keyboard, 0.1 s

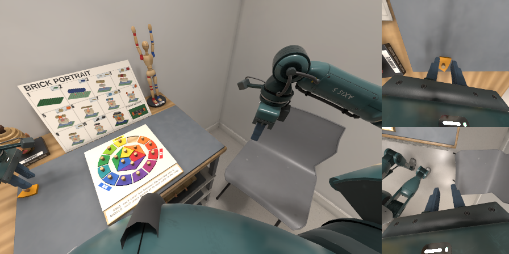R 205 327 302, 0 100 0, 51 1 86, 28. L -540 458 210, 0 100 0, 42 0 -91, 28. Base. Camera 532, 0 71 71, 100 0 0

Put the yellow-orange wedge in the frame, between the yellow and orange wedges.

L> a5 f2 s3
